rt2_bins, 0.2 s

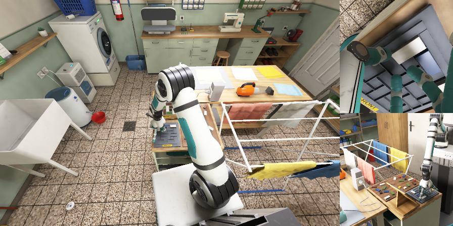R 540 128 43, 0 0 -100, -20 -98 0, 33, tips 0 -25 146, 109 -35 133, 14 20 146, -14 19 147, -108 -35 133. Base. Camera 17 170 885, 61 -15 -78, -24 -97 0

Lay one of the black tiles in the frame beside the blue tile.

0 121 126 134 128 128 127 200 128 128 128 129 128 127 128 128 128 128 128 128 127 128 127 128 128 128
